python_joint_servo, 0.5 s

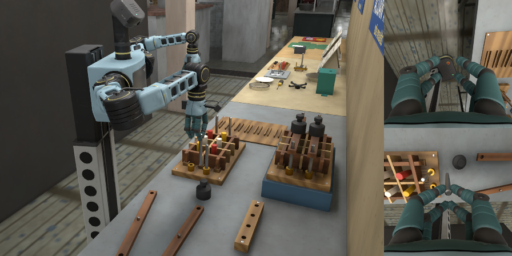R joints 103 67 -88 126 -79 99 -14, 374 -235 202, 0 -2 -100, -28 -96 2, 5, tips 19 -10 130, 19 11 130, -19 5 130, -19 -4 130. L joints 79 117 -65 119 -78 101 -16, 272 498 217, 0 0 -100, 94 -35 0, 28, tips 18 22 131, 19 -22 131, -19 -22 131, -19 21 131. Torso joints 684. Base. Camera 488 -1312 693, -11 91 -39, 99 12 0
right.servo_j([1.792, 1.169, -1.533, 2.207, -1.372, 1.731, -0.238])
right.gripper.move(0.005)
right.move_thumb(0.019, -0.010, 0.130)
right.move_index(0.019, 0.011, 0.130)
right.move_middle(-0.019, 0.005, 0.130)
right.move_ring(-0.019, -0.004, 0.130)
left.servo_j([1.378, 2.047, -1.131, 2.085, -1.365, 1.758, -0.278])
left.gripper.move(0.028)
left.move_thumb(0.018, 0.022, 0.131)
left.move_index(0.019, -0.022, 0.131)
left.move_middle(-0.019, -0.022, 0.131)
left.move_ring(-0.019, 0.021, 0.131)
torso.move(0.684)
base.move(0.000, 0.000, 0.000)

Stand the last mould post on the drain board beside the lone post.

right.servo_j([1.738, 0.961, -1.552, 2.342, -1.387, 1.638, 0.095])
right.gripper.move(0.000)
right.move_thumb(0.019, 0.011, 0.117)
right.move_index(0.019, -0.023, 0.108)
right.move_middle(-0.019, -0.027, 0.106)
right.move_ring(-0.019, 0.028, 0.106)
left.servo_j([1.378, 2.048, -1.131, 2.086, -1.364, 1.758, -0.278])
left.move_thumb(0.018, 0.023, 0.131)
left.move_ring(-0.019, 0.022, 0.131)
